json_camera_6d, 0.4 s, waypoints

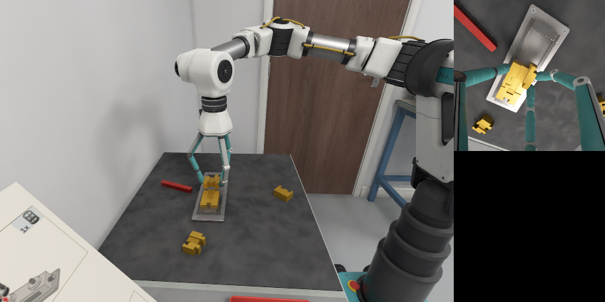R -26 81 624, 2 89 45, 100 2 -8, 35, tips 0 -41 200, 12 9 200, -12 9 200. Base. Camera 408, -2 -89 -46
{"arm": {"position": [-0.026, 0.081, 0.624], "rotation": [0.077, -0.453, 0.888, 0.997, 0.019, -0.077], "gripper": 0.035, "thumb": [0.000, -0.041, 0.200], "index": [0.012, 0.009, 0.200], "middle": [-0.012, 0.009, 0.200]}, "base": [0.000, 0.000, 0.000]}

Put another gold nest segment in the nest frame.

{"arm": {"position": [-0.025, 0.083, 0.625], "rotation": [0.077, -0.458, 0.886, 0.997, 0.022, -0.076], "gripper": 0.020, "thumb": [0.000, -0.014, 0.194], "index": [0.009, -0.009, 0.195], "middle": [-0.008, -0.009, 0.195]}, "base": [0.000, 0.000, 0.000]}
